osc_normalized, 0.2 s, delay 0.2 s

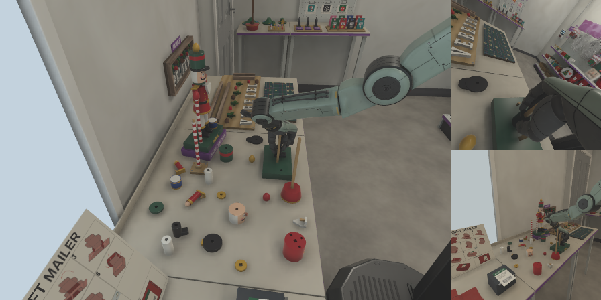R 580 -249 73, 1 -4 -100, -62 -79 3, 20, tips 20 36 149, 31 75 150, 9 74 149, -14 52 68. Base. Camera 581 653 739, 18 -77 -61, -98 -21 -3

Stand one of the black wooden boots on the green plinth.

[0.000, 0.000, 0.000, 0.000, 0.000, 0.000, 0.63, -0.001, -0.033, 0.007, 0.000, 0.019, 0.006, 0.003, 0.015, 0.008, 0.000, 0.000, 0.000, 0.000, 0.000, 0.000]
